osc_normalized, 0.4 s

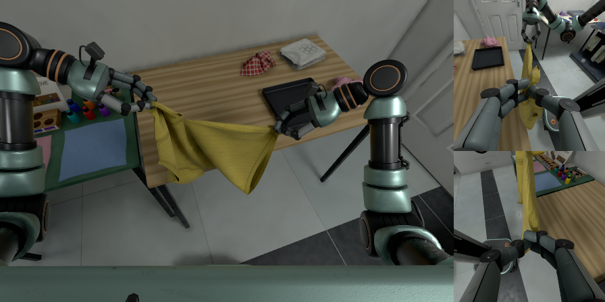R 474 -139 1105, 0 75 -66, 100 0 -1, 0, tips 0 -3 142, 12 -1 142, -12 7 145. L 475 178 1197, -1 -83 -56, -100 1 0, 0, tips 0 5 143, 12 -7 145, -12 -7 145. Base. Head 0 57. Camera 123 0 1548, 54 0 -84, 0 -100 0

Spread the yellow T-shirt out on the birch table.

[0.246, 0.033, -0.138, -0.087, -0.036, -0.028, 1.00, 0.000, 0.000, 0.000, 0.000, 0.000, 0.000, 0.000, 0.000, 0.000, 0.247, 0.032, -0.137, 0.137, -0.027, 0.017, 1.00, 0.000, 0.000, 0.000, 0.000, 0.000, 0.000, 0.000, 0.000, 0.000, 0.000, 0.000, 0.000, 0.000, 0.000]
